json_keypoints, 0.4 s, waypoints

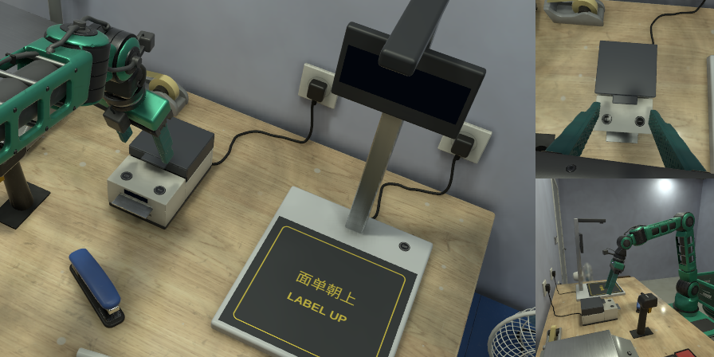R 843 -20 164, 35 0 -94, -7 -100 -3, 76. Camera 106 -470 1007, 66 20 -72, 40 -91 12
{"arm": {"points": [801.3, -19.6, 276.8, 846.4, 28.3, 165.5, 839.5, -67.7, 163.1]}}

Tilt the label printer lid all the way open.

{"arm": {"points": [812.7, -19.1, 239.3, 854.4, 29.3, 126.8, 854.4, -67.1, 126.7]}}
